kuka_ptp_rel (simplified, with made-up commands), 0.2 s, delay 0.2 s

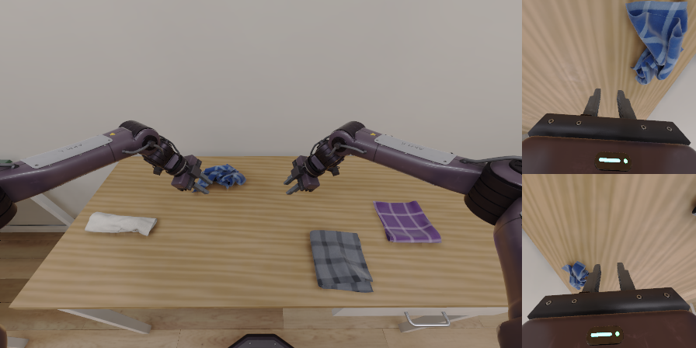R joints 86 37 -98 78 -54 14 31, 604 -101 940, 14 47 -87, -96 -16 -25, 30. L joints 89 46 -101 76 -55 22 21, 605 197 942, 14 -47 -87, 95 -18 25, 30. Torso joints 765. Base. Head 0 45. Camera 139 2 1478, 70 0 -71, 0 -100 0

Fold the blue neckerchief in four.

R: PTP_REL {A1 -0.03, A2 -0.05, A3 -0.03, A4 -0.18, A5 0.02, A6 0.10, A7 -0.09}
L: PTP_REL {A1 -0.01, A2 -0.15, A3 -0.02, A4 -0.16, A5 -0.01, A6 0.03, A7 0.00}
SET_base({forward 4.6, left 36.4, turn_left -0.06})
